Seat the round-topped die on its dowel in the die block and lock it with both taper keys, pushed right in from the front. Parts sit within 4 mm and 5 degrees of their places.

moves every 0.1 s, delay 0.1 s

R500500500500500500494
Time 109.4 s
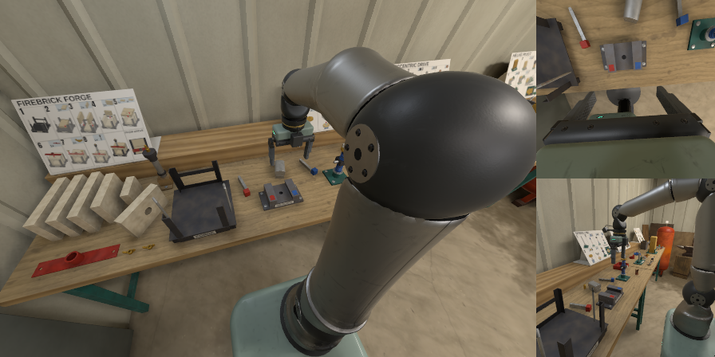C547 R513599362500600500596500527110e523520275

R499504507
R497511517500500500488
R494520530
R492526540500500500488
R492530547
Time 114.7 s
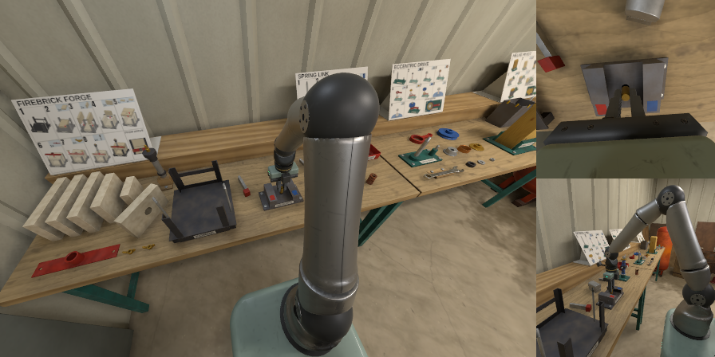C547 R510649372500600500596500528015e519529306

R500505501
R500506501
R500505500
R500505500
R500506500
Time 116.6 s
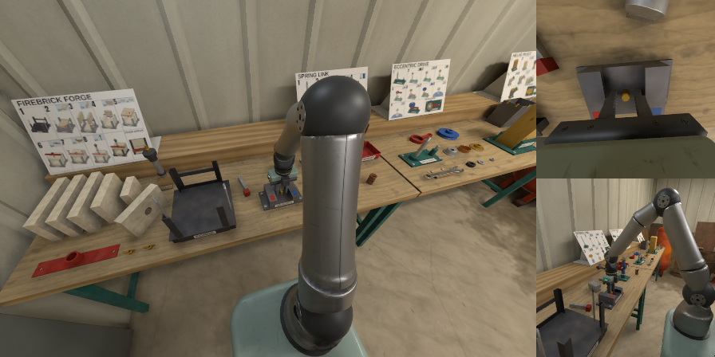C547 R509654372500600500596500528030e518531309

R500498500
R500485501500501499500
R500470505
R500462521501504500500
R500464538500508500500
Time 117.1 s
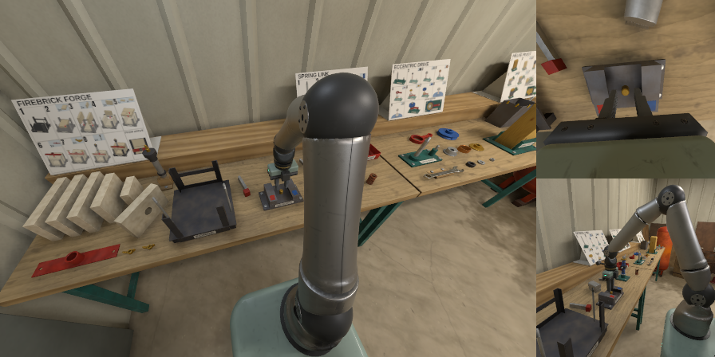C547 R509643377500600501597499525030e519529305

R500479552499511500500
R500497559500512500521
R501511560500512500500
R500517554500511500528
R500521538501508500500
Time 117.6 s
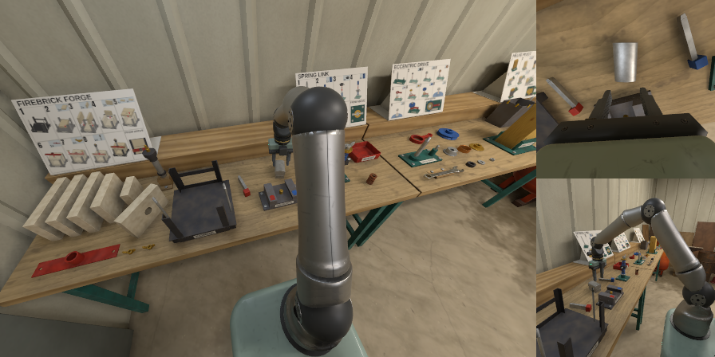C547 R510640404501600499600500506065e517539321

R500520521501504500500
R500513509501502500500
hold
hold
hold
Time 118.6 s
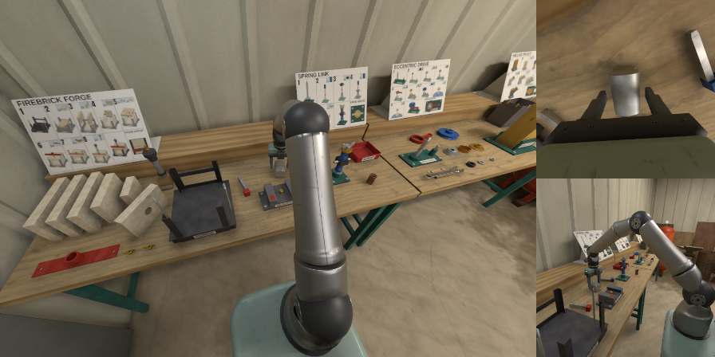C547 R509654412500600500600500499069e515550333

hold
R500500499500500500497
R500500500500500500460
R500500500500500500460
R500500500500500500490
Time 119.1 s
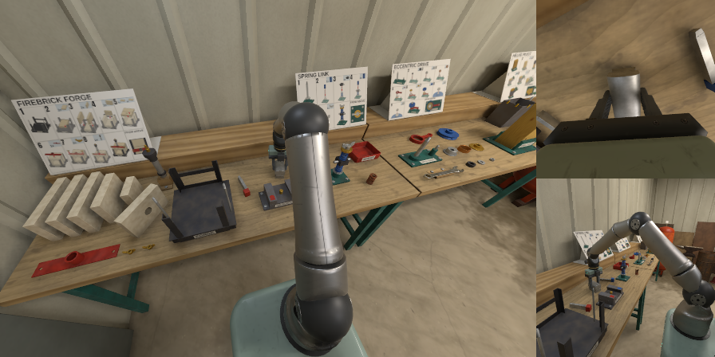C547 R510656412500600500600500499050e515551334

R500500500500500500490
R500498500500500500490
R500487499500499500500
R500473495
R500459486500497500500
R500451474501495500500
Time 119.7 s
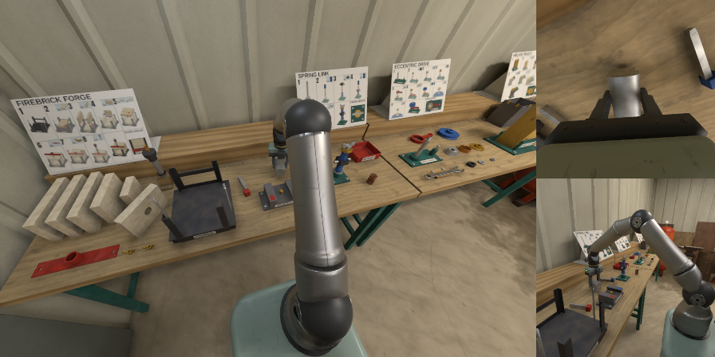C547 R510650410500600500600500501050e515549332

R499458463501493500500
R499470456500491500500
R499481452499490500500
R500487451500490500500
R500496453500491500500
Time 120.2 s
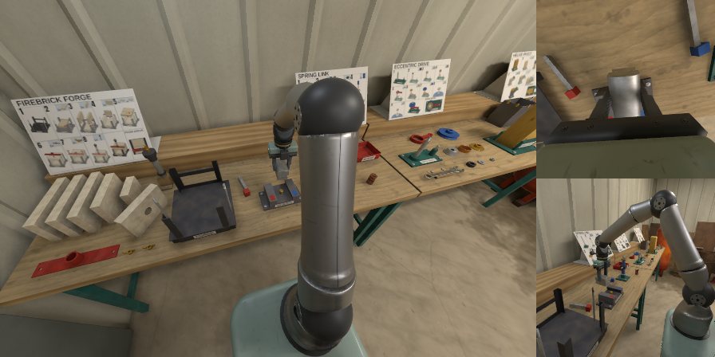C547 R509635387501600500599499517050e518532311

R499504459500492500500
R499510473500494500500
R500512488
R501507497
R500499499
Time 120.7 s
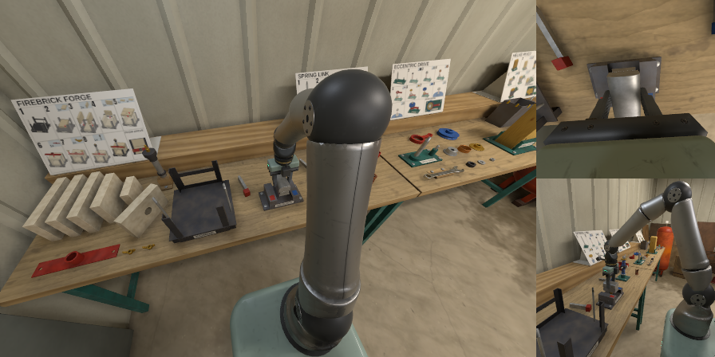C547 R509641372501600501596499527050e519527300

hold
hold
R500496500
R500498500
R501500499500499501500
R501501499
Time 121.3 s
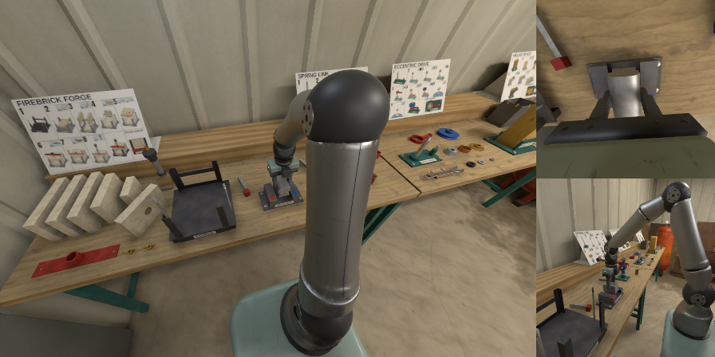C547 R509642372501600500596499527050e519527301

R500501499
R499501499
R500501499
R500502500
R500501500
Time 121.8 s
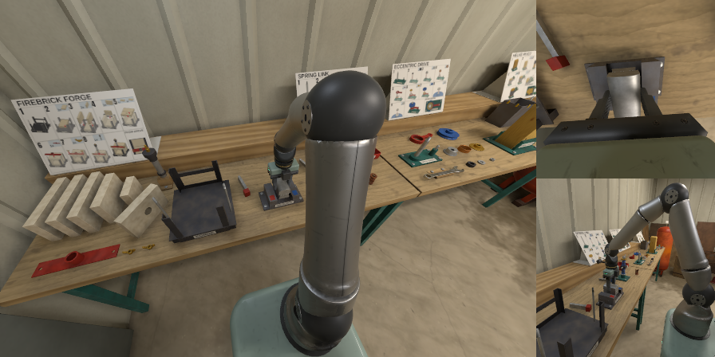C547 R509645372500600500596500528050e519528303

R500501500
R500501500
R500500500
R500498500
hold
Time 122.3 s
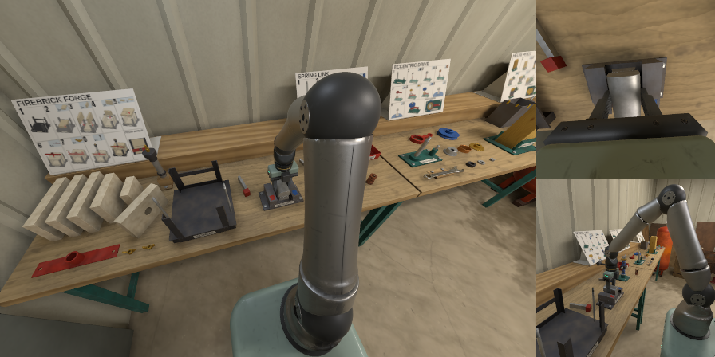C547 R509648372500600500596500528050e519529305

R500496500
hold
hold
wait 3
R500500500500500500513
hold
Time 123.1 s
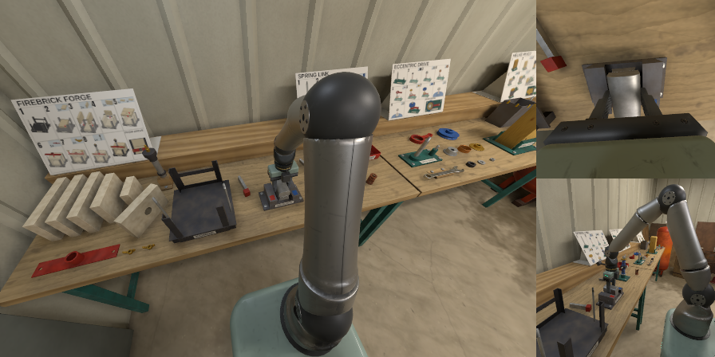C547 R509647372500600500596500528050e519529305

hold
hold
R500496499
R500484499
R504473503
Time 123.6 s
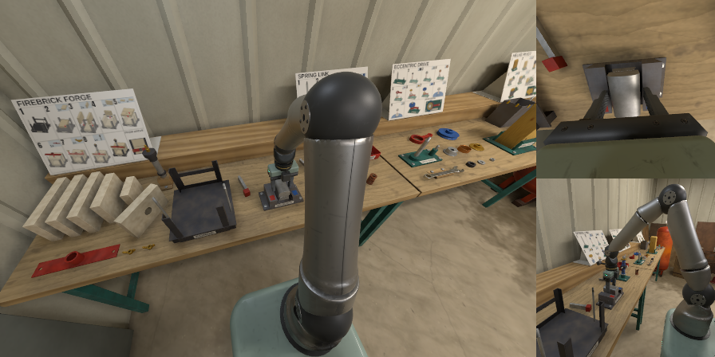C547 R509646372500600500596500528063e519529304

R514468512498498500497
R526473522496495499500
R536492530495494498495
R542509536495493498492
R544516538495493498500
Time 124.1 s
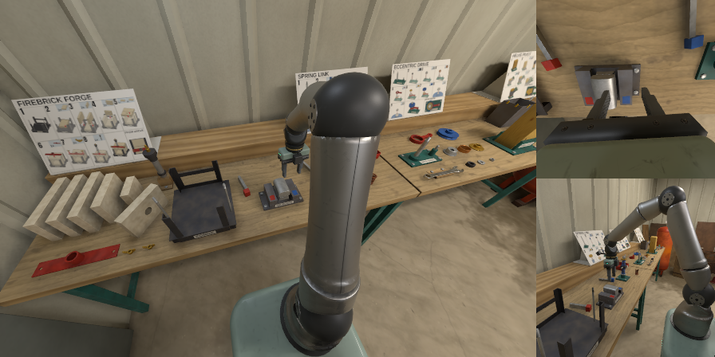C547 R522635383502600495594500535052e522529306

R545515537495493498496
R545514537495492498500
R544515537495493497496
R541518535496493497500
R534521529497494497500
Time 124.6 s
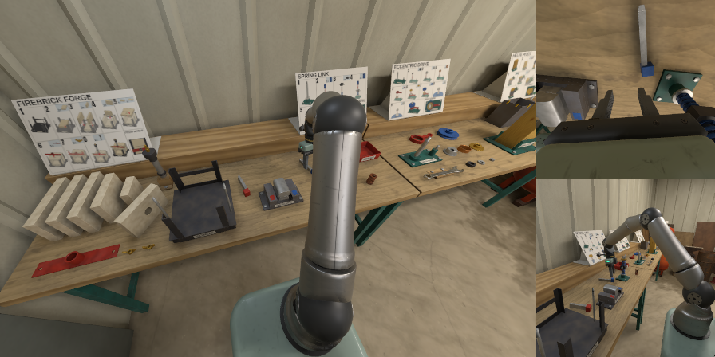C547 R547643404507599485588501547044e530545329

R520522517498497498500
R507518507
R502509502
hold
hold
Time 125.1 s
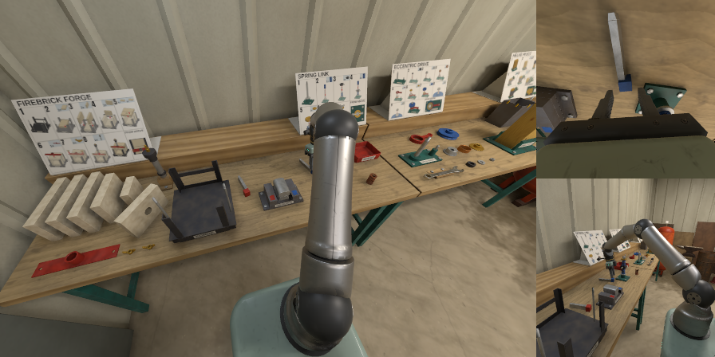C547 R554652410510598483586500551044e534557339

hold
hold
R500511499
R500522499500499500500
R500524500
R500518500
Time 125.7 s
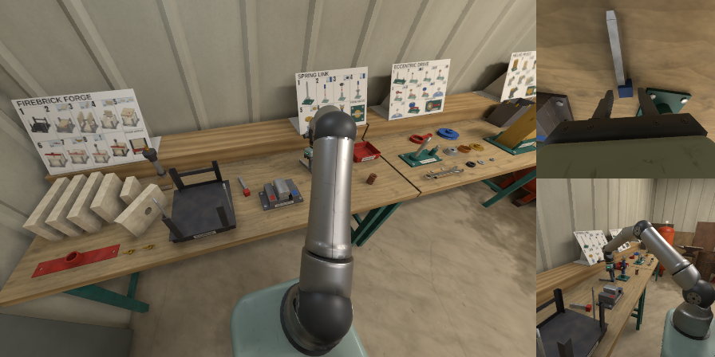C547 R554658410510598483586500552044e534559340

R500510500
R500503500500500500460
R500500500500500500460
R500500500500500500460
R500500500500500500490
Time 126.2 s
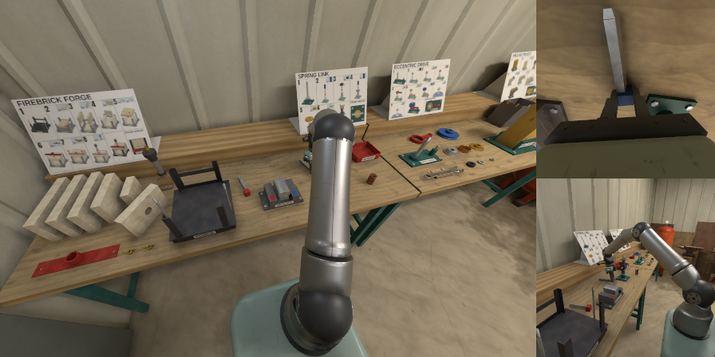C547 R554662410510598483586500552026e535561342

R500498500500500500490
R500487499500500500490
R499474496
R494466483501502500500
R489464468501504500500
R484471455500505500500
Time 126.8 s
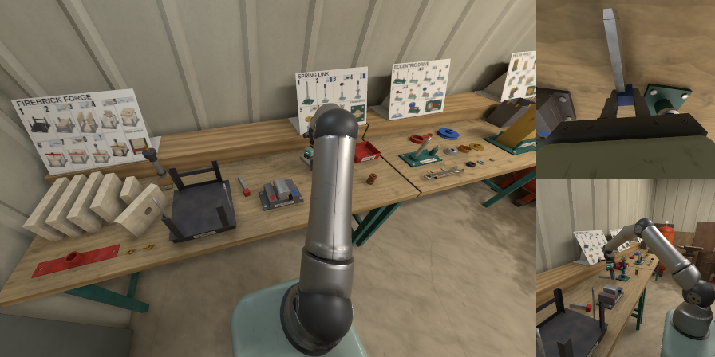C547 R553653406510598483586500551026e533554337

R482481448500505501500
R482486445500505501500
R482485444500506500500
R481485444499506500500
R481486444499506501500
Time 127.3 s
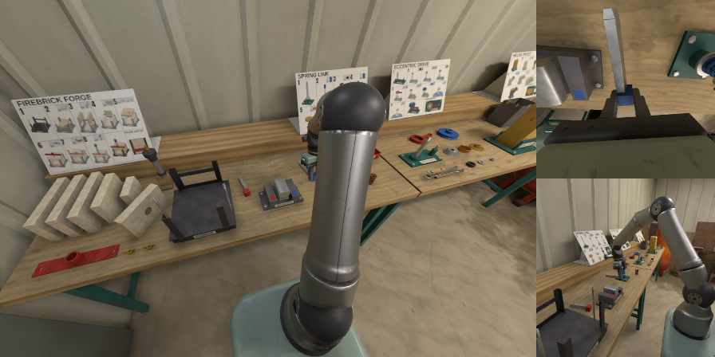C547 R544642379509598483591500542026e528534314

R482486444500506501500
R482486444500505500500
R481486444499505500500
R482489446499506500500
R485503455500505500500
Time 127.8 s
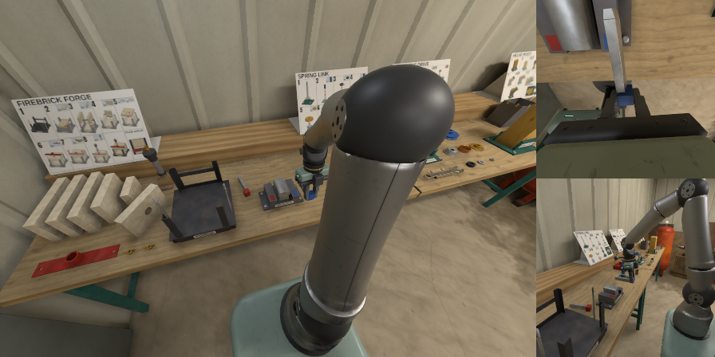C547 R534635348507598481594500533026e525522287

R489520466500503501500
R494533482500502501500
R498537495500501500500
R499530500
R500519500
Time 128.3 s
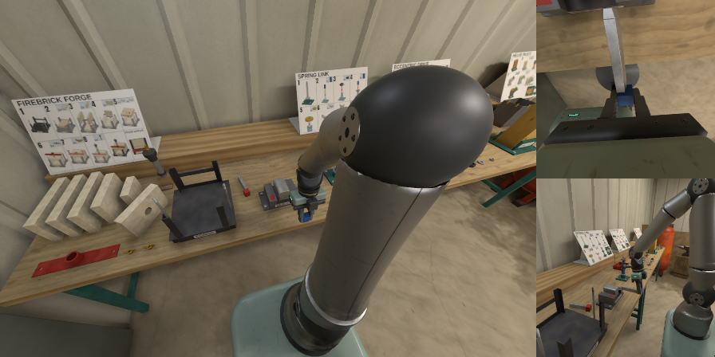C547 R529647333505598480596500527026e524522284

R500509500
hold
hold
hold
R499499504
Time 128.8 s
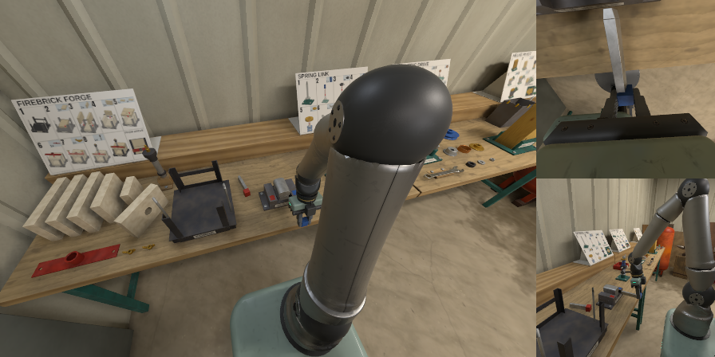C547 R529652333505598481596500527026e524523289

R498499508
R499500508
R500502507
R499502507
R498500509
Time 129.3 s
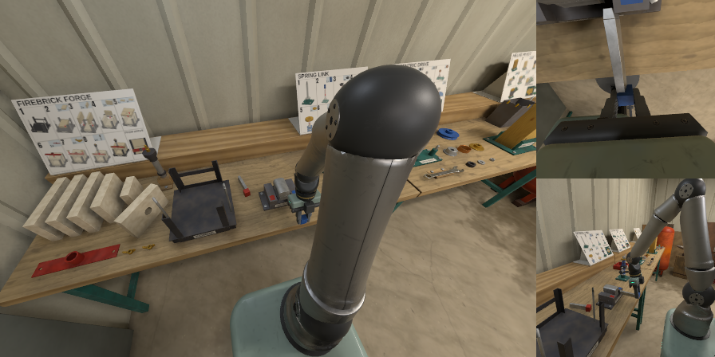C547 R529653336505598480596500528026e524524293

R497498513
R495498517501501500500
R493499523
R492499528
R492499530
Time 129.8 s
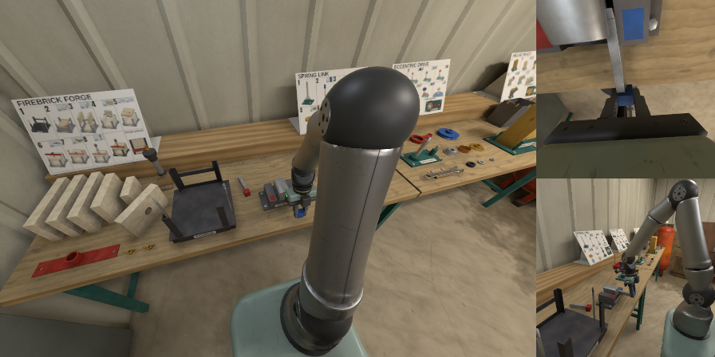C547 R526653344505598481596500527026e523526298

R492498528
R494498523
R496499517
R497499512
R498499509
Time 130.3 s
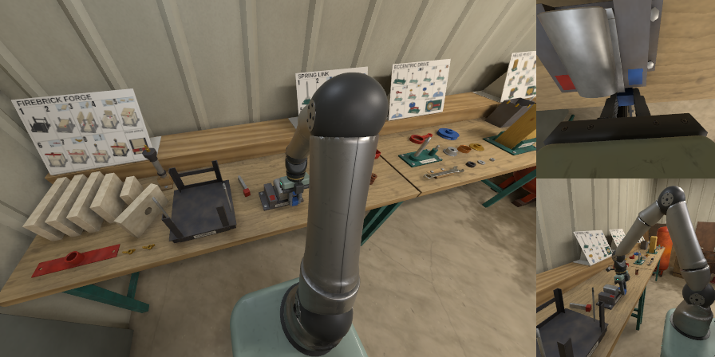C547 R522653357505598481596500528026e522529306

R499499505
hold
hold
R500499502
R500500501501500500513
hold
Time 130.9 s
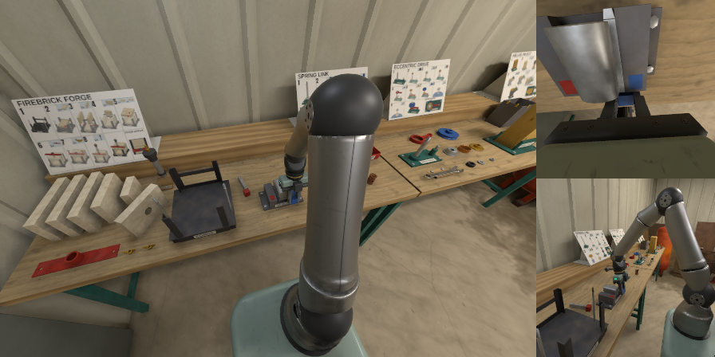C547 R522653359505598480596500528031e521530308

R500500500
hold
R500498499
R500487500
R499474500
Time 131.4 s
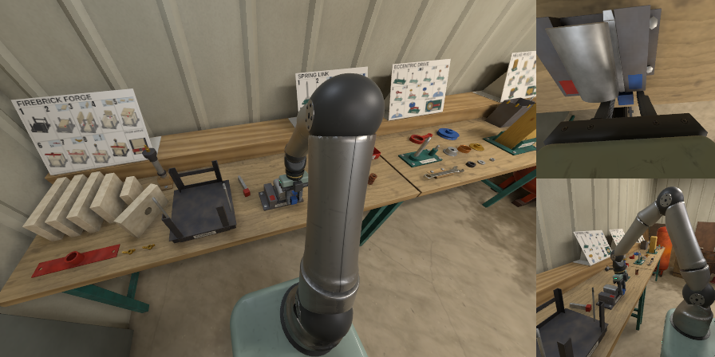C547 R522650359505598481596500528039e521529305

R495459501
R488452504500499500500
R471467510500496500500
R454489516499494500503
R445507518499493500500
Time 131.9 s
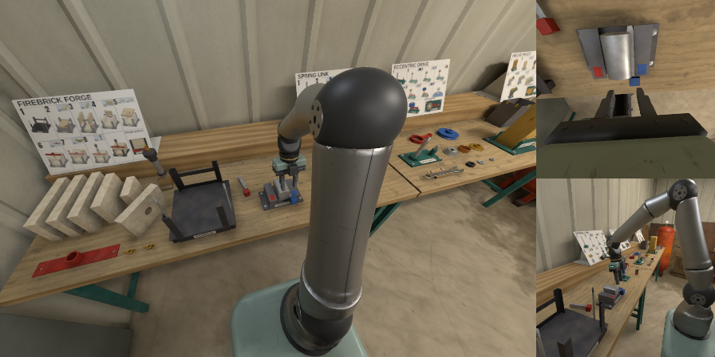C547 R512633362506598482595500531039e520525297

R445516518500493500503
R446519518500493500500
R446520518500493500503
R449523516500493501500
R455525514500494501500
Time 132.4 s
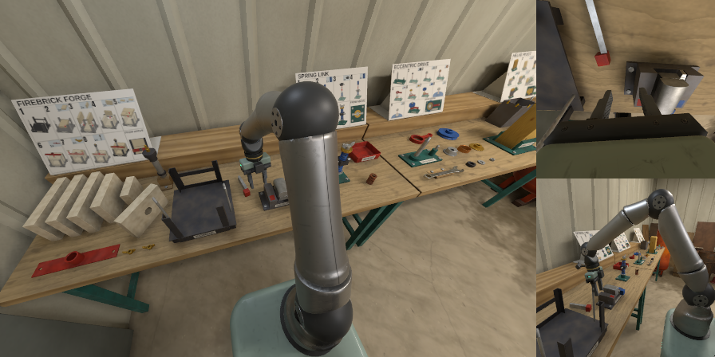C547 R482642372509598482590500544048e509534312

R471524510
R485521505501498500500
R495512502
hold
R501500500
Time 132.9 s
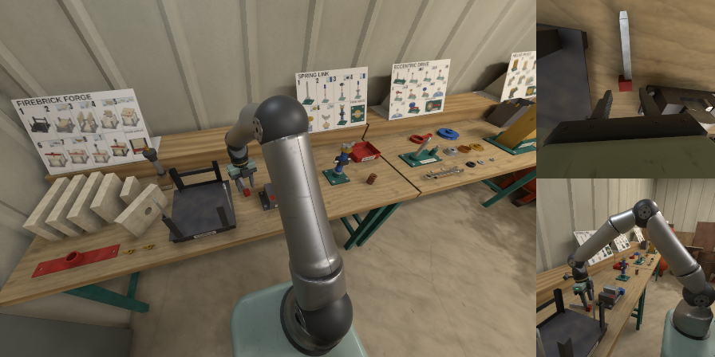C547 R471652375510598483588500548048e501542321

hold
R500502500500500500497
R500511500
R501520500
R501522500
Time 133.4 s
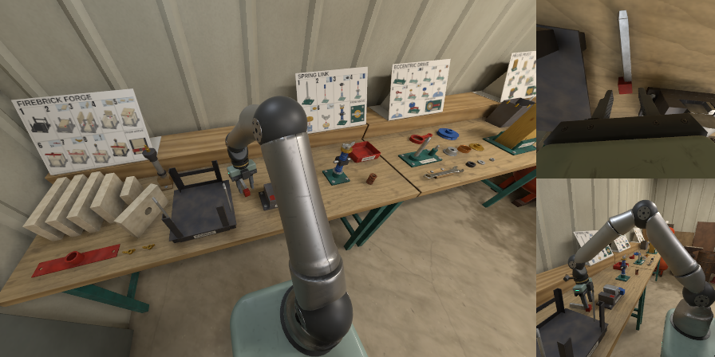C547 R471655375510598483588500548045e501543322

R500518500500499501500
R500511500
R500503500500500500460
R500500500500500500460
R500500500500500500460
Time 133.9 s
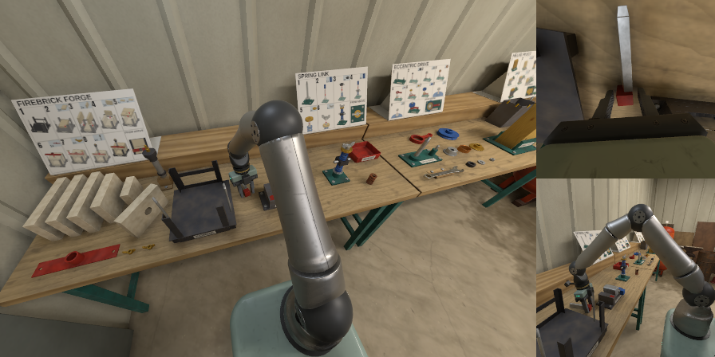C547 R471662375509598482587501549025e500546325

R501500500500500500490
R501498499500500500490
R505488494500501500490
R511477487500502500500
R523470475501504500500
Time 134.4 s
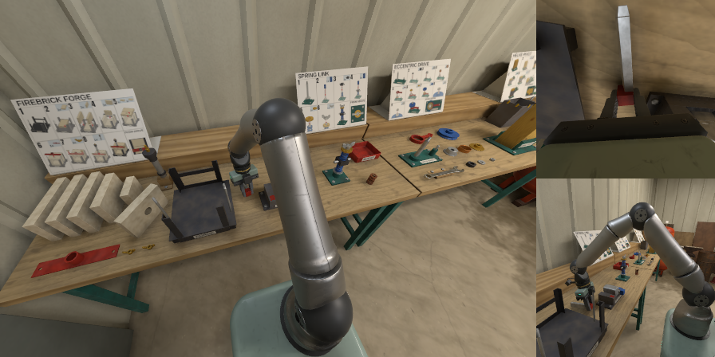C547 R473658373509598482588501548026e501544323

R532467465501505500500
R537467458500506500500
R538470457500506500500
R539471457500506500500
R539471456499507500500
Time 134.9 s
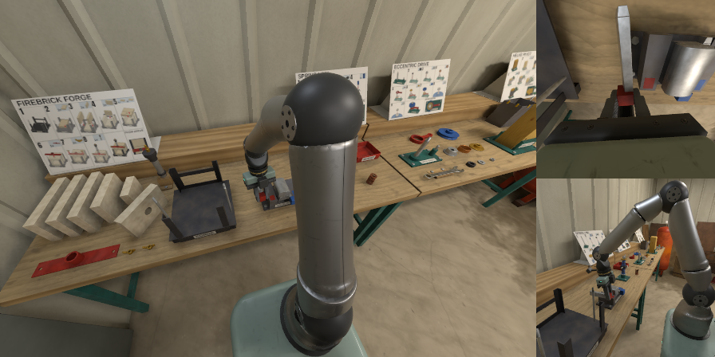C547 R492642353507598482592500539026e512528301

R538472456499507500500
R537477458500506500500
R533497464500505500500
R525519472500504499500
R514535484
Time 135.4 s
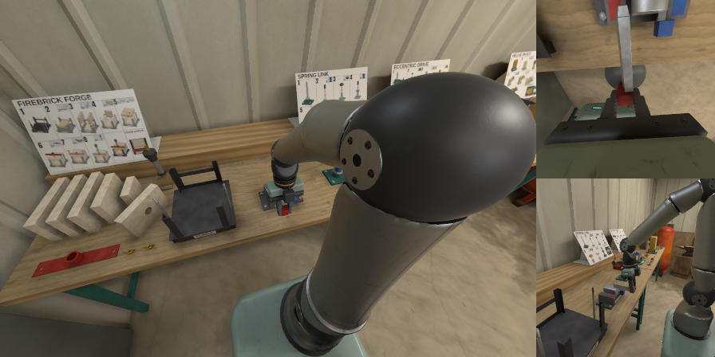C547 R511635331505598481596501528026e522520274

R505540494500501500500
R501534500
R500522500
R500510500
hold
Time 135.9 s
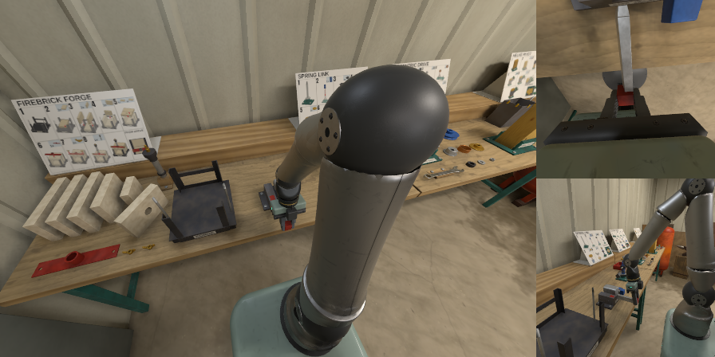C547 R513652328505598480596500527026e521522286

R500499500
R500499500
R500499501
R499499504
R498500507501499500500
R498502507
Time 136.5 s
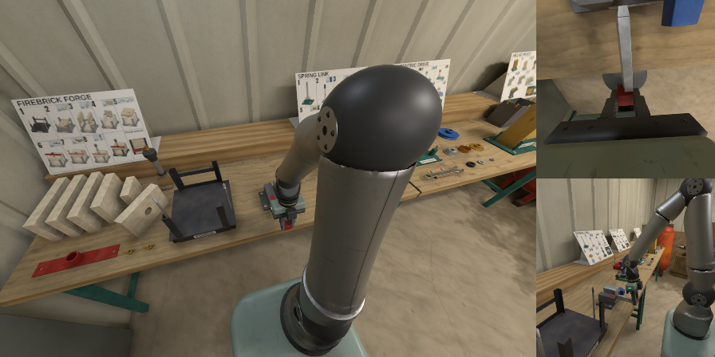C547 R513652329505598481596500527026e520522287

R497503506
R497501507
R497499509
R497499512
R496499517
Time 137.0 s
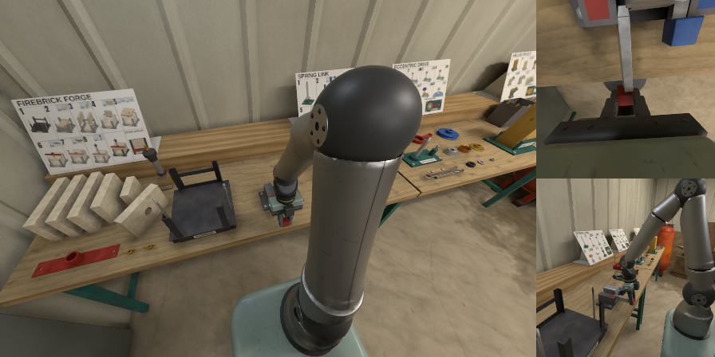C547 R512653333505598481596500528026e519523291

R494499523
R493498528
R492499530
R493499528
R494499522501500500500
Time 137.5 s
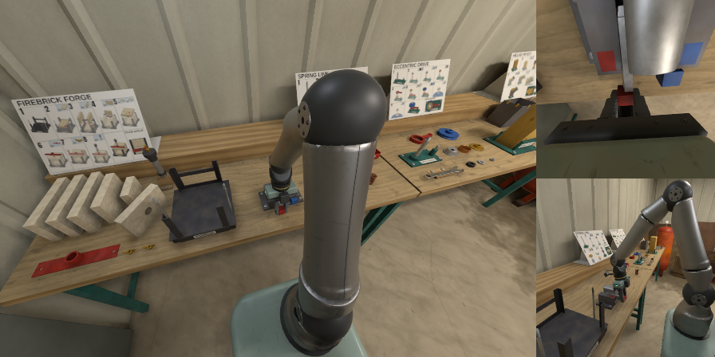C547 R508653347505598481596500528026e517527300

R496499516
R497499512
R498499509
R499499505
hold
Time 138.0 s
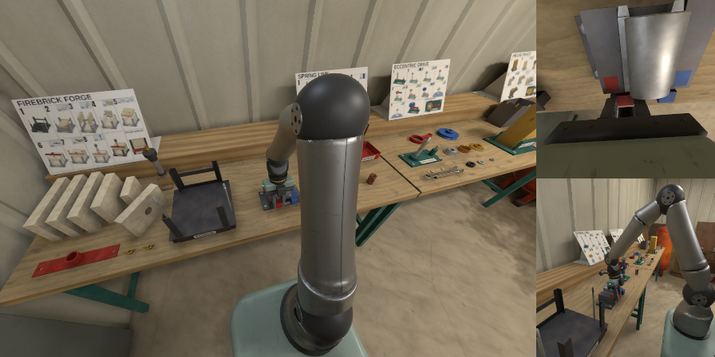C547 R506653354506598481596500528026e516529306

hold
R500499502
R500500501501500500513
hold
R500500500
hold
R500498499
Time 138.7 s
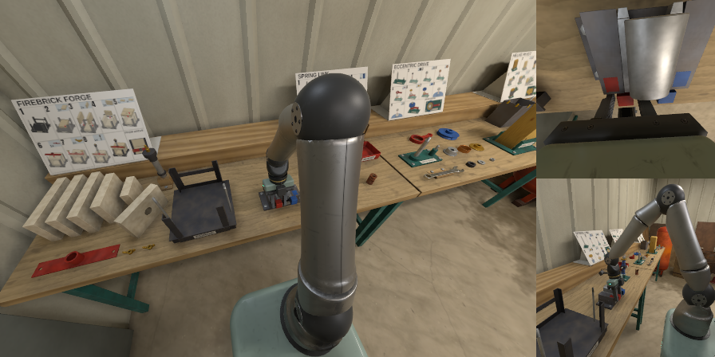C547 R506653354506598481596500528039e516529305

R500486499
R501471497
R502456494
R502449492500500500521
R502458493
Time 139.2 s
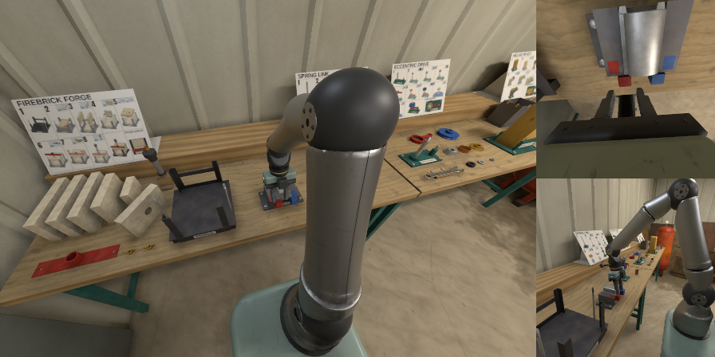C547 R507635352505598482596500528041e519524291

R502474495
R501488498
hold
hold
hold
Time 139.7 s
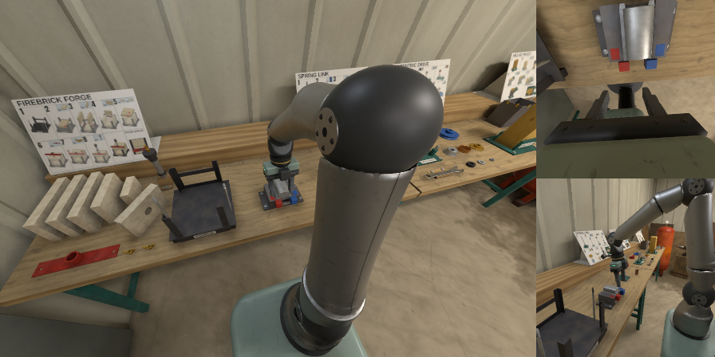C547 R507628350506598482596500528060e520522286

hold
hold
hold
hold
hold
